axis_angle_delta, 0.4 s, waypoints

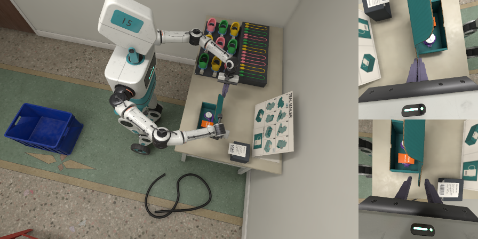R 611 -183 948, 7 31 -95, 100 -8 5, 45. L 616 114 948, 5 -30 -95, -100 1 -6, 2. Base. Camera 461 -688 2159, -8 41 -91, 97 24 2

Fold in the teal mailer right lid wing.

right position: 0.0 0.0 0.0; gripper: 0.5
left position: 0.1 0.0 0.0; rotation: -0.96 -0.17 -0.23 0.2; gripper: 0.0
